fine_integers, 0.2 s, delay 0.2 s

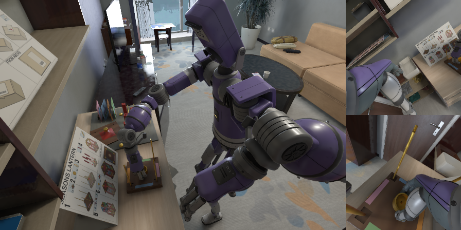R 473 88 53, -12 -21 -97, -2 98 -21, 47, tips 15 16 124, 24 78 125, 6 78 125, -10 40 66. L 300 500 463, 0 0 -100, -100 0 0, 96, tips 15 12 123, 21 -106 124, 4 -106 125, -13 -107 122. Base. Camera 414 689 893, -15 -76 -63, -97 23 -4
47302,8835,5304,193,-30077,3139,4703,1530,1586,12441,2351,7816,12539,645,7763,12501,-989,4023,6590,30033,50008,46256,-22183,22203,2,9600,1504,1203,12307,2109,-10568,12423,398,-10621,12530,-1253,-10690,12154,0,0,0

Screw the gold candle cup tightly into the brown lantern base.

47387,8778,5214,-1890,-29891,2986,3949,1520,2309,12349,2354,7407,12443,645,7317,12421,-993,4014,6522,30031,50004,46259,-22182,22203,3,9600,1504,1203,12307,2109,-10568,12423,398,-10621,12530,-1253,-10690,12154,0,1,0
